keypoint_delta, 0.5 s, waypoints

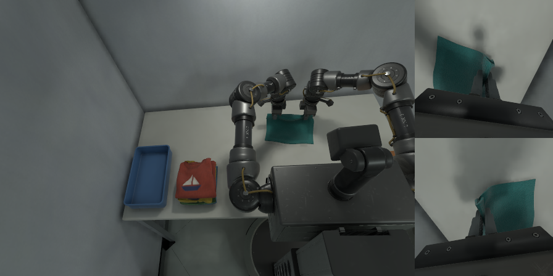R 385 1012 763, 0 100 1, -11 1 -99, 7. L 227 1012 784, 0 100 1, 11 -1 99, 8. Base. Camera 1074, -12 83 55, 99 14 0

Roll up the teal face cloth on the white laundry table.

R501492508501500511497500481 L501492507500501502499500493
